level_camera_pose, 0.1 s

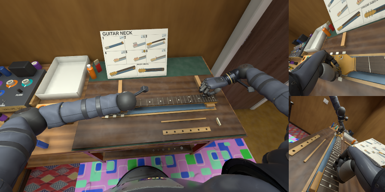R 326 562 404, -32 94 -12, -94 -33 -6, 0, tips 21 44 80, 18 41 121, 6 43 75, -10 40 66, -22 39 60. L -118 570 339, 1 100 0, 64 0 -77, 3, tips 15 -34 124, 16 -60 125, 6 -43 74, -10 -40 66, -21 -39 59. Base. Head -9 54. Camera 1493, 0 81 59, 100 0 0
R582640351468594488406467494000t500500500i500500500m500500500r500500500l500500500 L470643335501600500564500423003t500500500i500500500m500500500r500500500l500500500 B500500500 E500500

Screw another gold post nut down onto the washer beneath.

R581641351468594488406467494000i499499500l499500500 L470643335500600500544500410000t501487496i501511497m500500497r500500497l501500497
